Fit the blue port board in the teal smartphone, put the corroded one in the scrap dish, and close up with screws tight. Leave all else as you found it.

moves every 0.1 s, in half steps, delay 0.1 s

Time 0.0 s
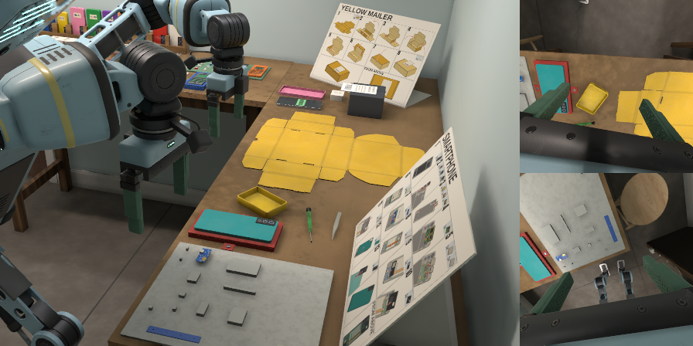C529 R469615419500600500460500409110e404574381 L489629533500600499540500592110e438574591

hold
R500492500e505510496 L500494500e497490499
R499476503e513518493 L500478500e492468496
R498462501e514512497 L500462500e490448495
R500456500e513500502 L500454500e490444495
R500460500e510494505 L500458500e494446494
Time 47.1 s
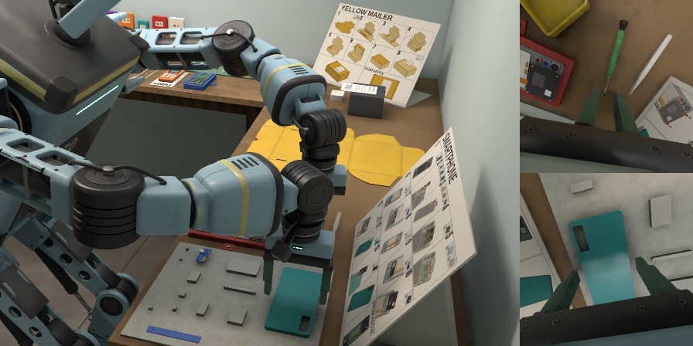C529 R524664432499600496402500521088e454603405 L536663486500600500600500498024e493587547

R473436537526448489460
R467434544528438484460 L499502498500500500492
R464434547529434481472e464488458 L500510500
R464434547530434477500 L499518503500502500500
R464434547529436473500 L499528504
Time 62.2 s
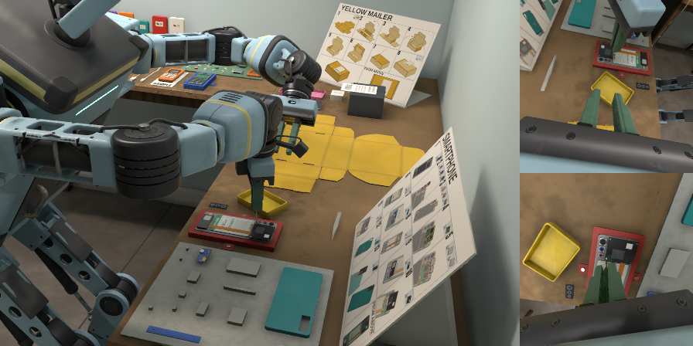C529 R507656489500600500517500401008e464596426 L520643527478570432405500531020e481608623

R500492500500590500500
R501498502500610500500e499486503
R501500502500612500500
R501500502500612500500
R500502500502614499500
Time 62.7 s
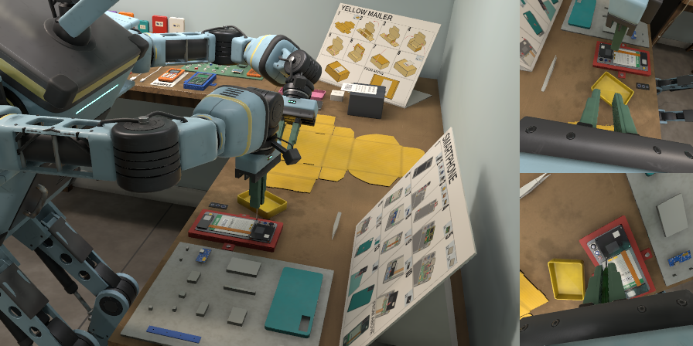C529 R507654489500600500443500418008e464594426 L520642527478570432405500531020e481607623

R500500500502614499500
R500500500500612500500
R502500499500612500500e499486503
R502500499500612500500
R502498499500614500500
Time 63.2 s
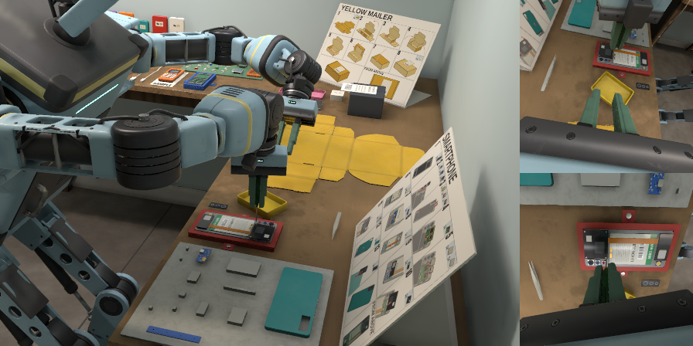C529 R507654489500600500401500510008e464592426 L520642527478570432405500531020e481607623

R500502500502616499500
R500500500502618499500
R499500498500618500500e498484501
R499500498500618500500
R500498500500620500500
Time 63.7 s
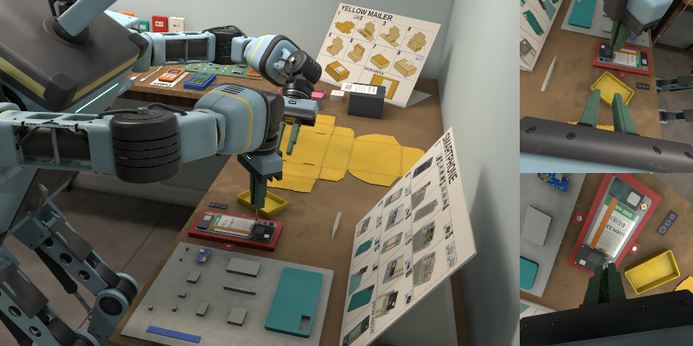C529 R507654489500600500464500593008e464590427 L520643527478570433405500531020e481607623

R500498500500620500500
R499500498500618500500
R499500498500618500500
R500500500500618500500e498482505
R500502500500592500500
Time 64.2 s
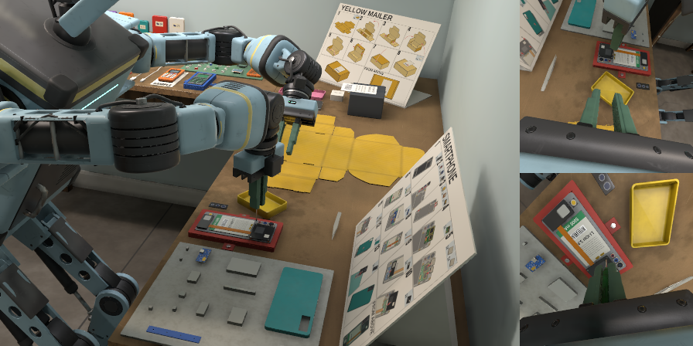C529 R507654489500600500569500573008e463587427 L520643527478570432405500531020e481607623

R500500500500544500500
hold
hold
R500508500500500500500
R500516500500492500500
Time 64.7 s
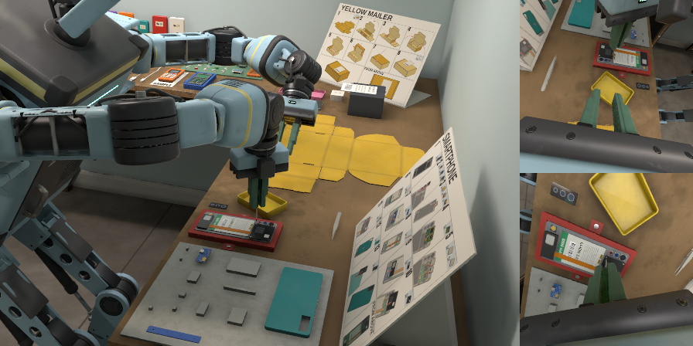C529 R507654489500600500592500538008e463585428 L520643527478570433405500531020e481608623

R502512499500450500500
R503504501500406500500
R503504501500386500500
R501504502500380500500
R500504500500380500500
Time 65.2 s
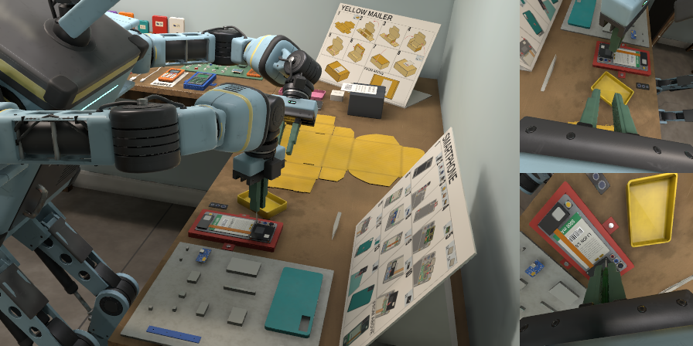C529 R507656489500600500556501583008e464588428 L520643527478570433405500531020e481608623

R500504500500380500500
R501504502500380500500e502510499
R501504502500380500500
R498504501500380500500
R498504501500380500500
